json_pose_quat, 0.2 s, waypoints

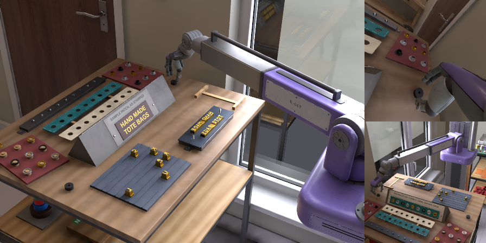R 872 -349 44, 0 0 -100, 90 -43 0, 42, tips 15 19 121, 24 76 123, 6 76 123, -9 31 79, -19 32 71. Base. Camera -86 1203 1021, 42 -72 -55, -86 -51 1
{"arm": {"position": [0.872, -0.349, 0.044], "rotation": [0.001, -0.846, -0.533, -0.001], "gripper": 0.042, "thumb": [0.015, 0.019, 0.121], "index": [0.024, 0.076, 0.123], "middle": [0.006, 0.076, 0.123], "ring": [-0.009, 0.031, 0.079], "little": [-0.019, 0.032, 0.071]}, "base": [0.000, 0.000, 0.000]}

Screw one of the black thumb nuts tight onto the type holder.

{"arm": {"position": [0.872, -0.349, 0.038], "rotation": [0.001, -0.843, -0.538, -0.002], "thumb": [0.015, 0.018, 0.122], "index": [0.024, 0.077, 0.123], "ring": [-0.009, 0.031, 0.078], "little": [-0.018, 0.032, 0.071]}}
